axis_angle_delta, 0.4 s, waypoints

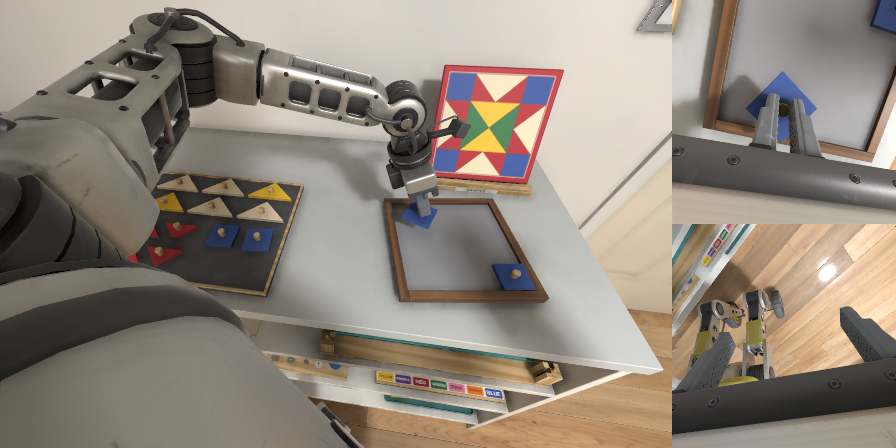R 274 -296 1059, 0 0 -100, 0 -100 0, 110. L 512 163 881, 24 -28 -93, -75 -66 0, 12. Base. Head 39 47. Camera 102 50 1254, 53 43 -74, 63 -78 0

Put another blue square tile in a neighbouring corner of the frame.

right position: 0.0 0.0 0.0; rotation: 0.91 0.36 -0.22 0.1
left position: 9.8 -6.4 -0.4; rotation: 0.00 -0.02 1.00 23.1; gripper: 0.0
base: 0.0 0.0 0.0
head: -0.1 0.0
